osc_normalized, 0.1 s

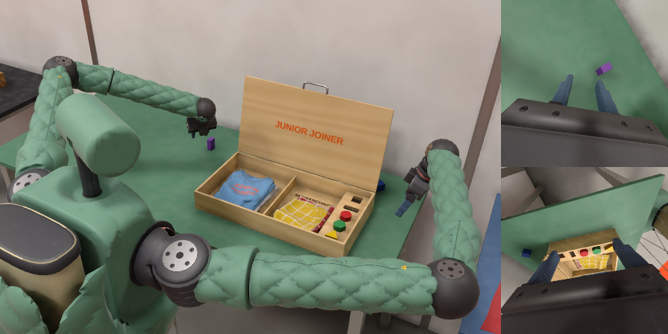R 752 -543 212, -1 34 -94, -100 -3 0, 100. L 875 324 125, 38 44 -82, 76 -64 1, 42. Base. Camera -533 -788 1172, 70 44 -56, 52 -85 0

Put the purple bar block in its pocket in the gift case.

[0.000, 0.000, 0.000, 0.000, 0.000, 0.000, -0.81, 0.004, 0.002, -0.019, 0.038, -0.018, -0.096, 0.23, 0.000, 0.000, 0.000]
